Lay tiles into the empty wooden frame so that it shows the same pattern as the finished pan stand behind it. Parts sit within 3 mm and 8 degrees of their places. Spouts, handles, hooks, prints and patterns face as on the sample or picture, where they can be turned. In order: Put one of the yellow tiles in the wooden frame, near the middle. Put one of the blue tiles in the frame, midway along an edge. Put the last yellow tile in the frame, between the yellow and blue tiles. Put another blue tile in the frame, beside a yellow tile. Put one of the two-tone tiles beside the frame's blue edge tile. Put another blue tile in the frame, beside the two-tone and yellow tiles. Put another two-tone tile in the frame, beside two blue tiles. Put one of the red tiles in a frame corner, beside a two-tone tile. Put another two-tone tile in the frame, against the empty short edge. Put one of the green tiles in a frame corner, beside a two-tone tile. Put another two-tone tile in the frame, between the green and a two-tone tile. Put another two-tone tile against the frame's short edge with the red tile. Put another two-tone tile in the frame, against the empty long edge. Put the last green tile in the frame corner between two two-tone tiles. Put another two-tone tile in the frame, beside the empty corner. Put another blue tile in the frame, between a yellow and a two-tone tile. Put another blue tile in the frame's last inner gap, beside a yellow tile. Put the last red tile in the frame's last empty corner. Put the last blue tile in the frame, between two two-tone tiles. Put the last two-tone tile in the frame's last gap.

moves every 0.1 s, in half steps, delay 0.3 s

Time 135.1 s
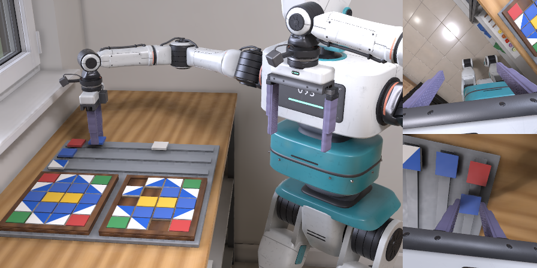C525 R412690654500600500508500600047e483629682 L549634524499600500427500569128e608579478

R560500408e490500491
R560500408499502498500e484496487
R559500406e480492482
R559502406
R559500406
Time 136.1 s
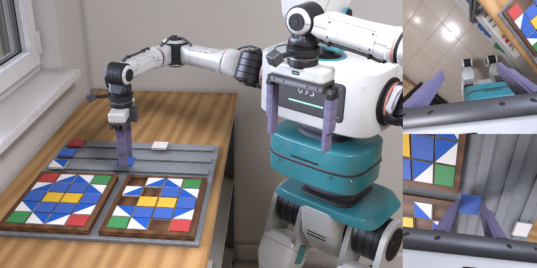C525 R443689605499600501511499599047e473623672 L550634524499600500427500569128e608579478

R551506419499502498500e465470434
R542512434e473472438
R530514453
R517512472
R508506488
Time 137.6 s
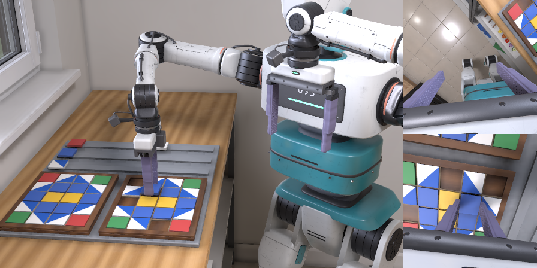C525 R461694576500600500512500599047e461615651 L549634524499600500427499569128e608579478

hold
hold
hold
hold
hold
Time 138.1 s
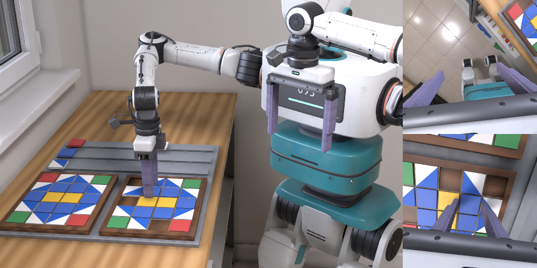C525 R461695576500600500512500599057e461615651 L550634524499600500427499569128e608579478

R498492501
R494484507500502500500
R480476522
R467474542
R450480561
R438492576
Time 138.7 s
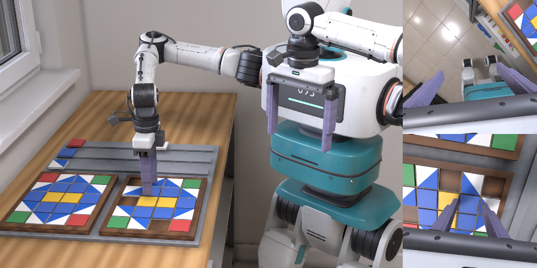C525 R459691579500600500513500599057e462615653 L550634524499600500427499569128e608579478

R434498582
R432500582
R430500581501502502500
R432500582
R432500582503502501500
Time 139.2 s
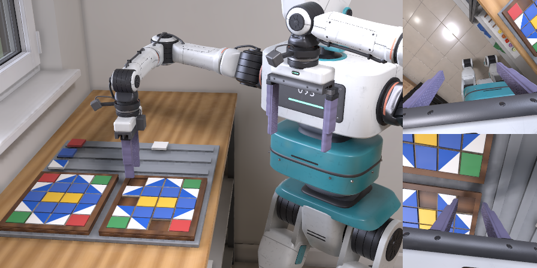C525 R443689598500600499513500599057e470621669 L550634524499600500427499569128e608579478

R432500582
R432500581
R432500582
R430500583
R430500583501502502500
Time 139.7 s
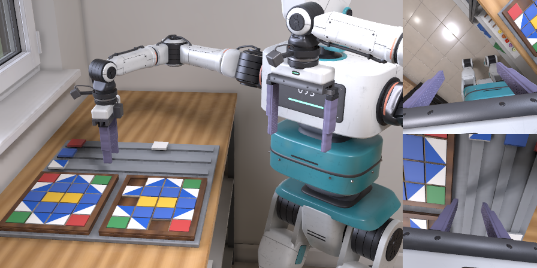C525 R425689621500600500514500599057e476625676 L550634524499600500427499569128e608579478

R432500581
R432500581
R431502579
R434504575503502501500
R445510565
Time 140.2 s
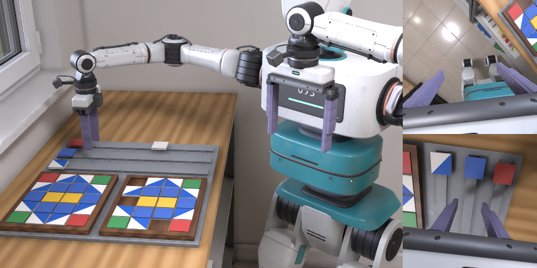C525 R407689644500600499515501599057e475624675 L550634524499600500427499569128e608579478

R457514550e474484465 Le502500499
R469514531
R480508516
hold
hold
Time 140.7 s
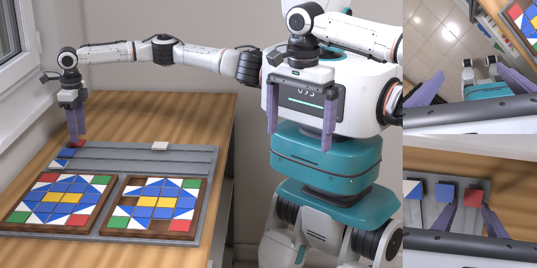C525 R394691660500600500516500599057e468621666 L549634524499600500427499569128e609579478

hold
R498506501
R498514501500498500500
R500520500
R499518498
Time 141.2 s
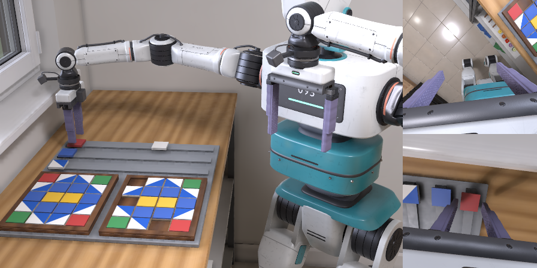C525 R393693661500600500516500599057e468621665 L550634524499600500427499569128e608579478

R499512498
R500506500
hold
hold
R500500500500500500485
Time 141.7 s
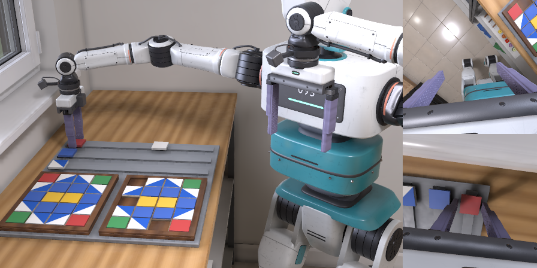C525 R393696660500600501515500599057e467621664 L549634524499600500427499569128e608579478

hold
hold
hold
hold
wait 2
R500492500
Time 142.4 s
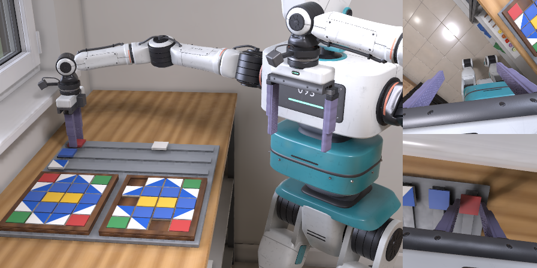C525 R393696661500600500515500599047e467621664 L550634524499600500427500569128e608579478

R503482497
R515470484500498500500
R528462466
R545470447
R558484432
R563494423
R565498421
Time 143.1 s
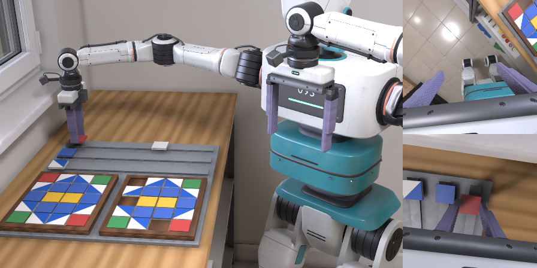C525 R397690655499600501514499599047e472622671 L550634524499600500427500569128e608579478

R567502422
R567502422497498499500
R567502422
R566502420
R566502420
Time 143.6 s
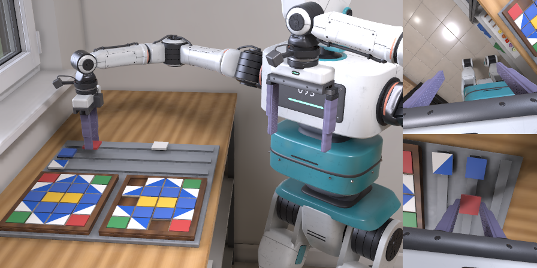C525 R414688635499600501514499599047e477625677 L549634524500600500427500569128e608579478

R566502420
R566500420
R566500420
R565502423499498498500
R560506427e476482464
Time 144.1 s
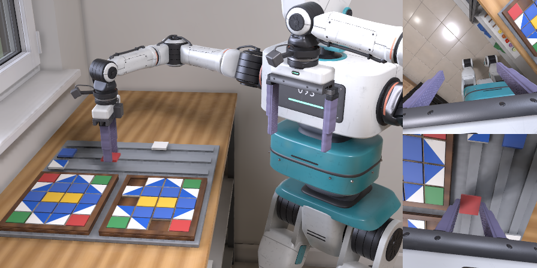C525 R432689613499600501513499599047e475624674 L550634524500600500427500569128e608579478

R552512438e479480465
R541514451e483484470
R527512469
R513508484
R504504494
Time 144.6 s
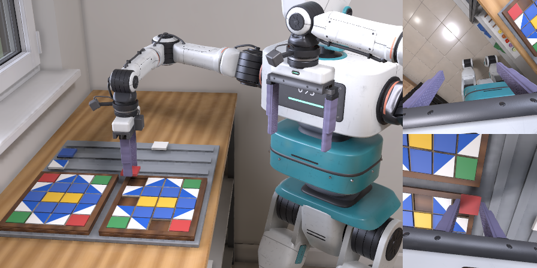C525 R447690594499600501513499599047e468619665 L550634524499600500427500569128e608579478

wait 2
R500500500
hold
R500504500
R500508500
R500512500
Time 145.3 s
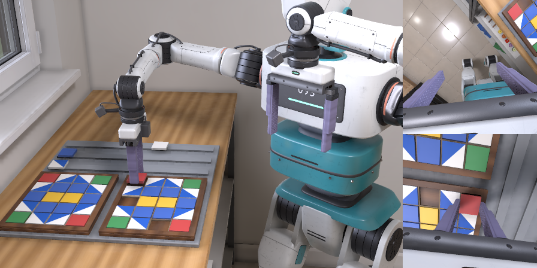C525 R450692591500600500513500599047e467619664 L549634524499600500427500569128e608579478

R500512500
R500508500
R500504500500498500510
hold
hold
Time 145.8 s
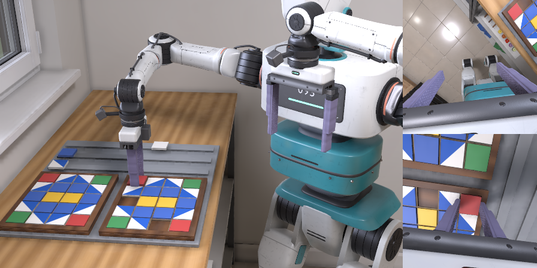C525 R450695591500600500513500599047e467619663 L549634524499600500427500569128e608579478

hold
hold
hold
hold
hold
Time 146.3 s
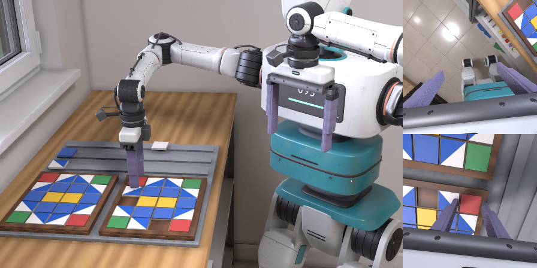C525 R450695591500600500512500599057e467620663 L550634524499600500427500569128e608579478

R499492503
R494484507
R478476516
R460472532500502500500
R443480547
R432490557
R425498564500500500500
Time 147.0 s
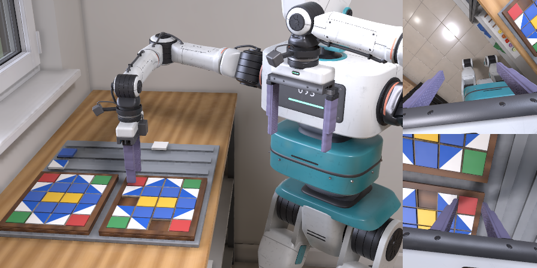C525 R446690595500600500512500599057e469620666 L550634524499600500427499569128e608579478

R424500564
R424500564
R422500565
R422500565
R424500564
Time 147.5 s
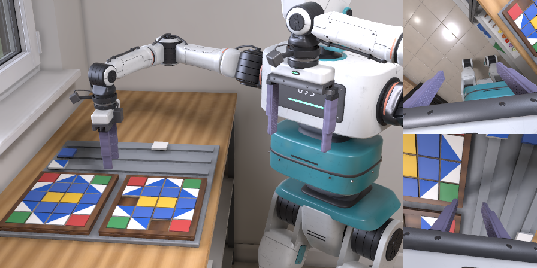C525 R426689611500600500513500599057e472622671 L550634524499600500427499569128e608579478

R424500564501502502500
R423500563
R422502561e479482467 Le500500500
R426506559
R436508551
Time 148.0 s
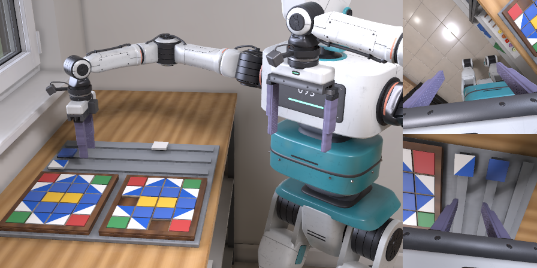C525 R405689629501600499513501599057e470621668 L550634524499600500427499569128e608579478

R451516540
R468514523
R483510511
R493504505
hold
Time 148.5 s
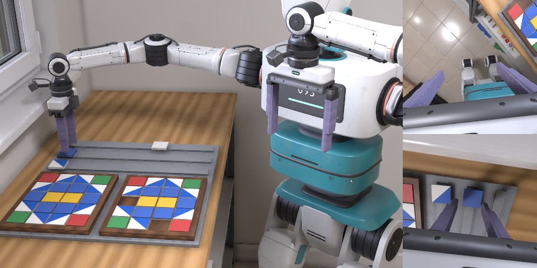C525 R390692642500600499513501599057e464619657 L549634524499600500427499569128e608579478

hold
R497508499
R497516499500498500500
R500518500
R500516500
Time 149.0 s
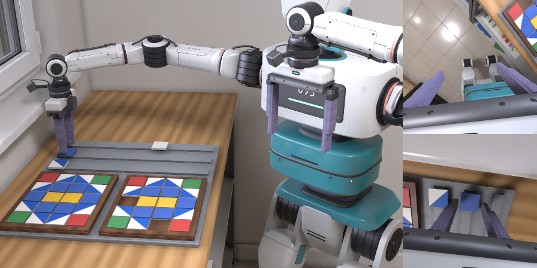C525 R389693642500600500513500599057e463619656 L550634524499600500427499569128e608579478

R500512500
R500508500
hold
hold
R500500500500500500485
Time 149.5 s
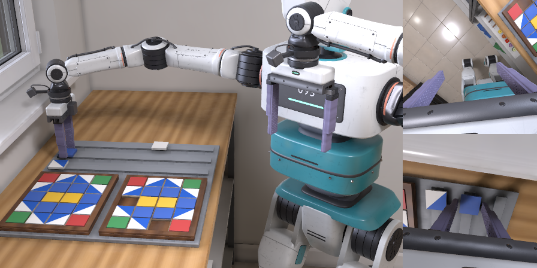C525 R389697642500600500512500599057e463620655 L549634524499600500427500569128e608579478

hold
hold
hold
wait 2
R500498500
R501490497
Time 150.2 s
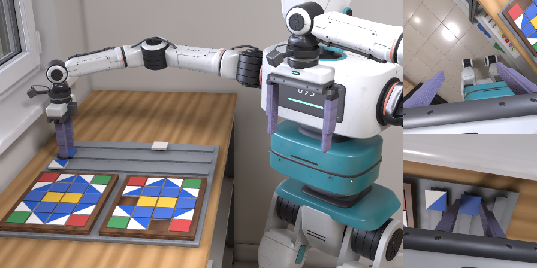C525 R389697642500600500512500599047e463620655 L550634524499600500427500569128e608579478

R504480494
R514470480
R529464464
R546470440
R558484425
R563496417
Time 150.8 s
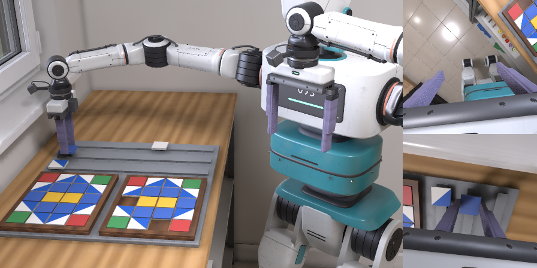C525 R392691638500600500512500599047e465619659 L549634524500600500427500569128e608579478

R566500414e505498507
R567500411e499492498
R566500412
R566502414
R566502414
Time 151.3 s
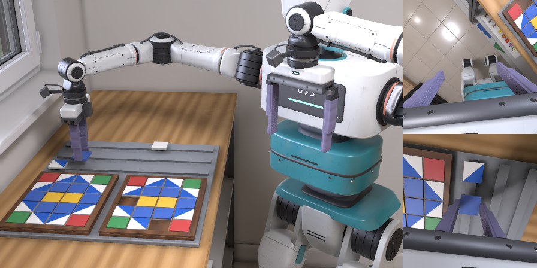C525 R409689616499600500513500599047e467619664 L549634524500600500427500569128e608579478

R566500414
R566498412e485480465
R566500414
R564500414
R564502414
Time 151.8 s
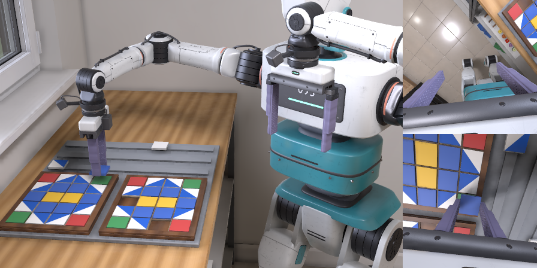C525 R429689590499600500513500599047e464616657 L549635524500600500427500569128e608579478

R562504420
R554510431
R542514446
R525514465
R513510483
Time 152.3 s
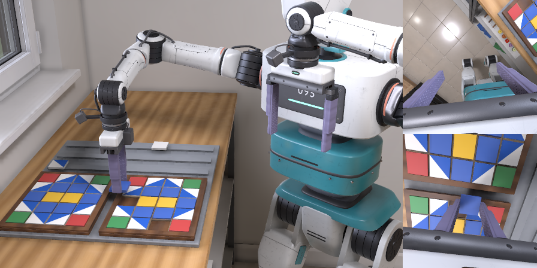C525 R443690570499600500513500599047e459612643 L550634524499600500427500569128e608579478

R504504494500498500500
hold
R498500501500500500500
hold
hold
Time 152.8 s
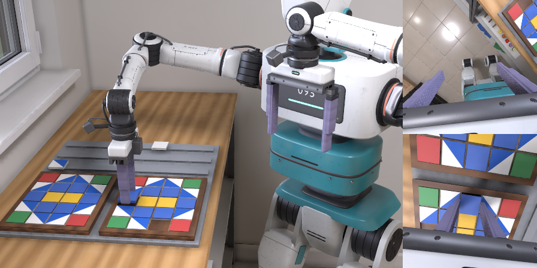C525 R447692565500600500512500599047e458612638 L550634524499600500427500569128e608579478

hold
R500504500
R500508500
R500510500
R500508500e500496500
R498506501e500496500
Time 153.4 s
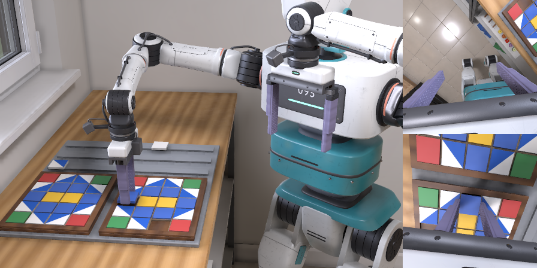C525 R447693565500600500512500599047e458613638 L550634524499600500427499569128e608579478

R500504500500500500510e500498500
hold
R500500500
hold
hold
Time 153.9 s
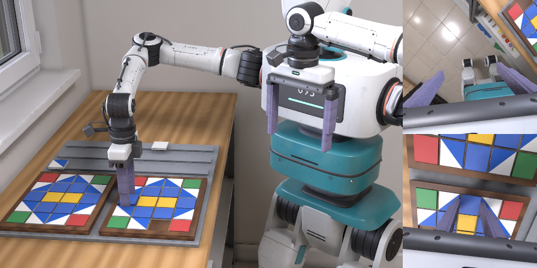C525 R447695565500600500512500599055e458612638 L550634524499600500427500569128e608579478

hold
R498492501
R494482507
R480476520
R462474535
R443480553
R430492564
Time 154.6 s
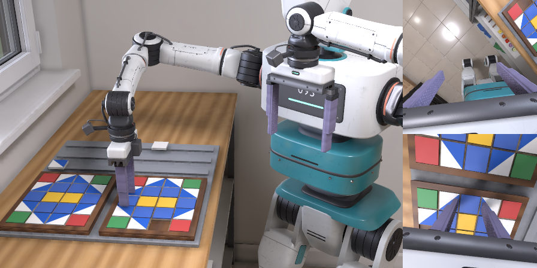C525 R446692566500600500512500599057e458612640 L550634524499600500427499569128e608579478

R426498570500498500500
R424500573e510508533
R424500573e510502528
R424500571
R424500571
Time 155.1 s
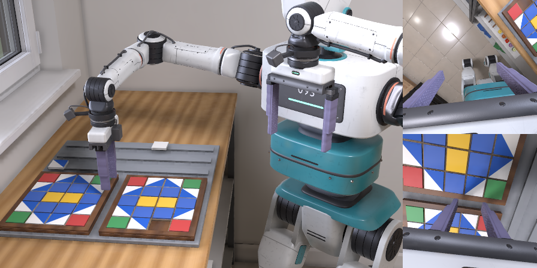C525 R427689584500600500511500599057e461615651 L549634524499600500427499569128e608579478

R424500571501498502500
R424500571
R424500573
R426502570
R428506565503498501500e490494467
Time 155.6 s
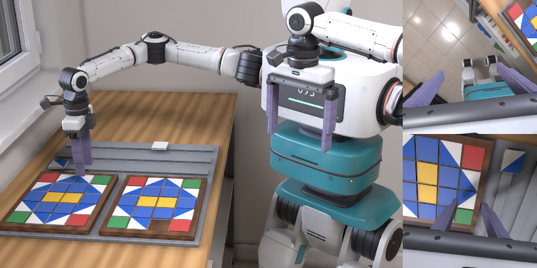C525 R408689602500600499510501599057e462616654 L549634524499600500427499569128e608579478

R439512554
R450514544
R468514529
R483510513
hold
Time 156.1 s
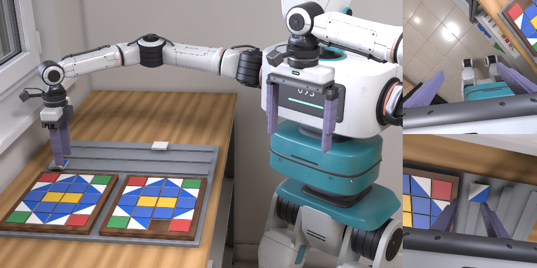C525 R390690619501600500509500600057e459617645 L550634524499600500427499569128e608579478

R498502501
hold
hold
R500506500
R499512498
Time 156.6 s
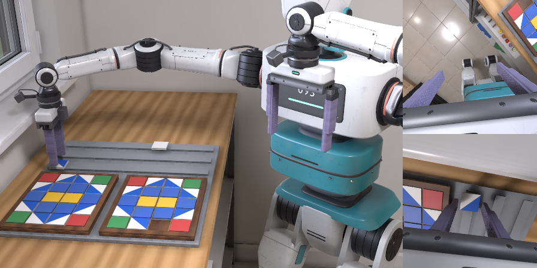C525 R387692622500600500509500600057e459618643 L550634524499600500427499569128e608579478

R499516498
R500518500500498500500
R500512500
R500506500
hold
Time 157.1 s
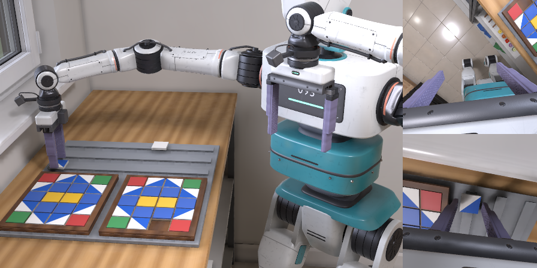C525 R387696622500600500509500600057e458619643 L549634524499600500427499569128e608579478

R500502500
R500502500500500500485
R500500500
hold
hold
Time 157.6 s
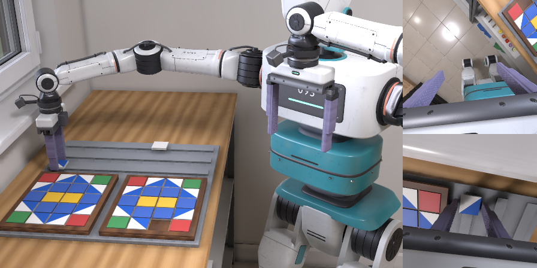C525 R387697622500600500509500600057e458620643 L550634524499600500427500569128e608579478

R500498500
R500490500500494500500
R505482496500488500500
R519470482500478500500
R532462467500470500500
R551470447500466500500
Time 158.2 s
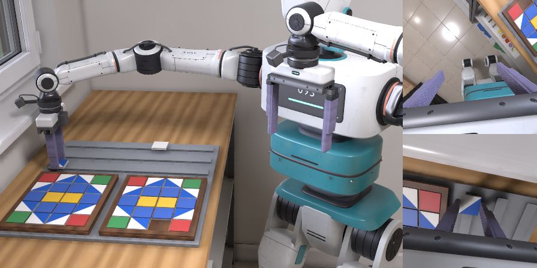C525 R387695622500600500506500600047e459619644 L549634524499600500427500569128e608579478

R567486433499466498500
R572496424499466498500e510492522
R576500423499464498500e507492512
R576500423499464498500e500496500
R576500423499466498500e497496492
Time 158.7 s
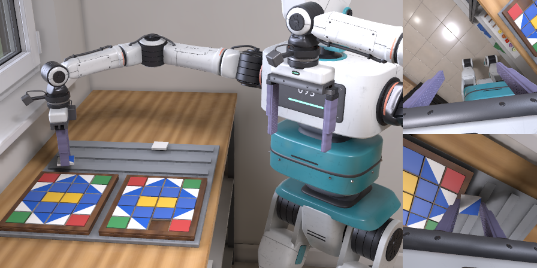C525 R399689609499600500477500597047e462616652 L550634524500600500427500569128e608579478

R575500421499466498500e494494483
R576500423499464498500e495490481
R576500423499464498500
R576500423499466498500
R575500421499466498500
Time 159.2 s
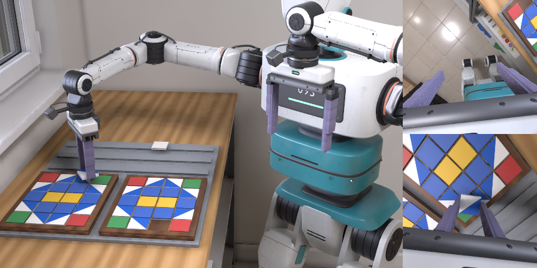C525 R420689588499600501446499584047e461614649 L550634524499600500427500569128e608579478

R573500422500466500500
R574500424500466500500e491484446
R574500424499466498500e492482439
R574500424497464499500e495484434
R576502423497464499500
